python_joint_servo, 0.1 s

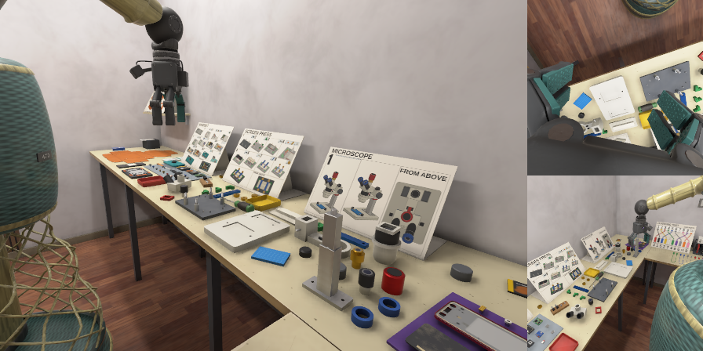R joints 151 32 41 114 -46 -68 51, 621 -134 339, 0 0 -100, 0 100 0, 112. Torso joints 552. Base. Camera 811 -887 393, 7 97 -25, 100 -7 2
arm.servo_j([2.633, 0.550, 0.715, 1.998, -0.797, -1.191, 0.895])
arm.gripper.move(0.112)
torso.move(0.552)
base.move(0.000, 0.000, 0.000)

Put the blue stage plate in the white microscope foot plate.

arm.servo_j([2.627, 0.549, 0.712, 1.989, -0.799, -1.191, 0.889])
